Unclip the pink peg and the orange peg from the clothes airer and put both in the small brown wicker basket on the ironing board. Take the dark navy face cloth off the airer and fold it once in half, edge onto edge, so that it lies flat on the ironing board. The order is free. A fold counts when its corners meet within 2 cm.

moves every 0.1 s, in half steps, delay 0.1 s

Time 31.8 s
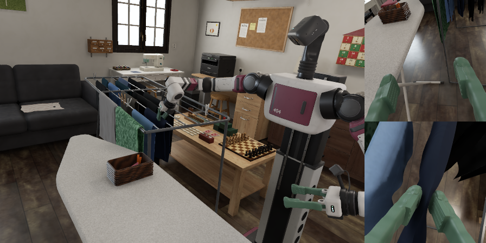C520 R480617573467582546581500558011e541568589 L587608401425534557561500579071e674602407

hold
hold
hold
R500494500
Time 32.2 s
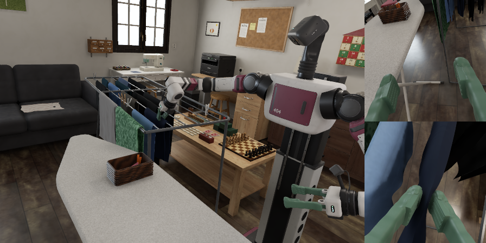C520 R480617573467582547581500558011e541568589 L587608401425534557561500579071e674602407

R500486500500500500494
R500486500
R500488500
R500470498
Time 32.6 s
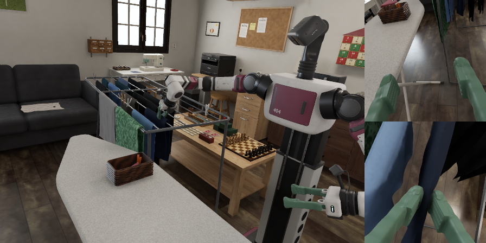C520 R480615573467582547581500558008e540567589 L587608401425534557561500580071e674602407

R500450496500498500500
R499432492502494500500
R501416488506490498500
R504400478506484498500
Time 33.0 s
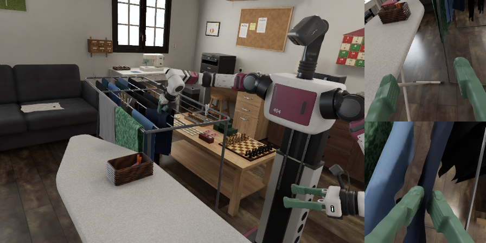C520 R479605572466582546580500560006e539559590 L587608401425534557561500579071e673602407

R508392471506478496500
R515392459506472496500
R522400445502464496507
R528418426498454494500
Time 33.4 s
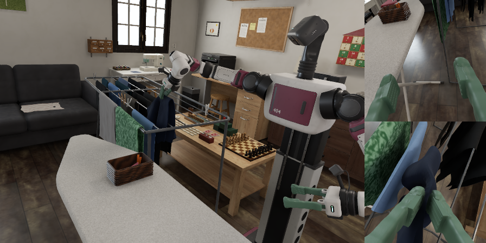C520 R481582565460580544569495572004e538546589 L587608401425534557561500579071e673602407

R535436408494446494500
R538452397492438495500
R538460391492432495500
R540464389494430500500
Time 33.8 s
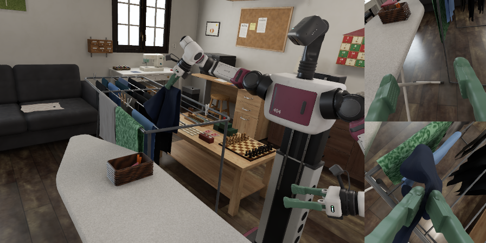C520 R489566546449583523535495594004e536541586 L587608401425534557561500579071e673602407

R545466387494428504500
R547468387493426508500
R549472387495426510500
R553488386497424510500
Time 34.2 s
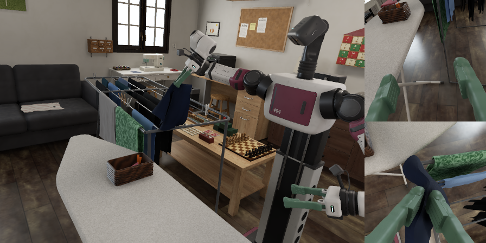C520 R498558522443582491481498598004e530544578 L587608401425534557561500580071e674602407

R555506388499424508500
R556528392502428504500
R558546398502434500500
R555556402500440498500
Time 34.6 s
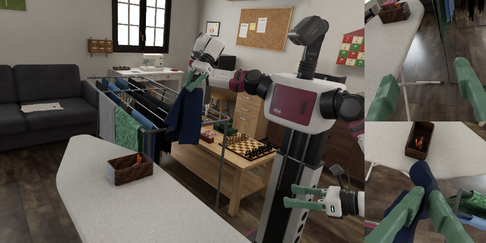C520 R510559498452579461432495573004e521554562 L587608401425534557561500580071e674602407

R553558402498444496500
R551558404496450498500
R549558403494456498500
R549558403492462497500
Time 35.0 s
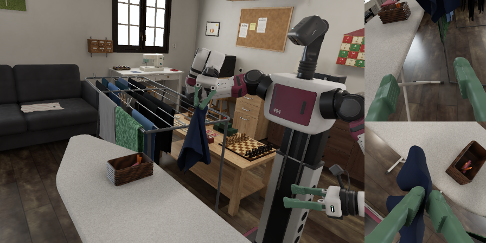C520 R522572477474579445408496539004e521573542 L587608401425534557561500580071e674602407

R547558403490468497500
R545558403492474497500
R543558405494480498500
R545556411498482498500
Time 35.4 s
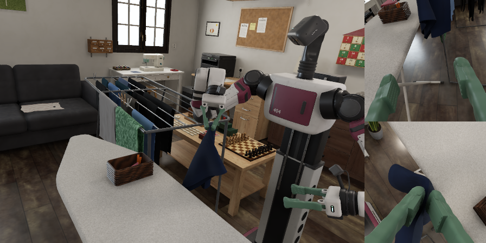C520 R532585455490577437401499514004e533592522 L587608401425534557561500580071e674602407

R546552421500486500500
R538540443500490500500
R527526466500494500500
R511512485500496500500
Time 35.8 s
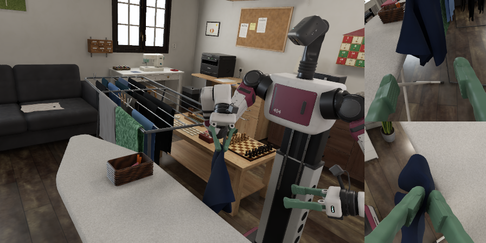C520 R542596438498576436400500503004e550603507 L587608401425534557561500580071e674602407

R502504496
hold
hold
hold
